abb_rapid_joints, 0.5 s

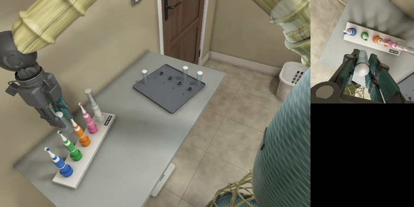R joints 130 -3 47 82 -36 -64 43, 754 181 284, -1 -1 -100, 19 -98 0, 24. Torso joints 663. Base. Camera 290 367 724, 37 -59 -72, -88 -46 -7
MoveAbsJ [130.2,-3.4,46.7,81.5,-36.3,-63.7,43.4], vmax, fine, tool0;
g_MoveTo 24.0;
Set_torso [662.9];
Set_base [0.0,0.0,0.0];

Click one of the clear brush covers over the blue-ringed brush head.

MoveAbsJ [125.9,-10.7,48.2,67.9,-34.8,-69.0,42.2], vmax, fine, tool0;
g_MoveTo 1.0;
